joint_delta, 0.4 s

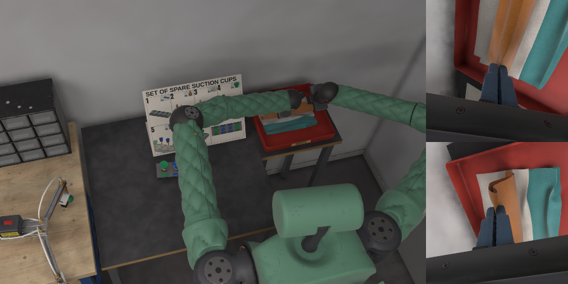R joints 93 62 -110 103 -117 51 -38, 855 -428 955, 51 1 -86, -86 0 -51, 2. L joints 93 -1 -110 80 64 -68 0, 855 -261 955, 50 1 -86, -86 0 -50, 2. Torso joints 737. Base. Camera -329 409 2602, 54 -18 -82, -26 -96 4

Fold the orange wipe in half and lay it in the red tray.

R493514479526467486530499 L488503491529476498531499 T499 B500500500
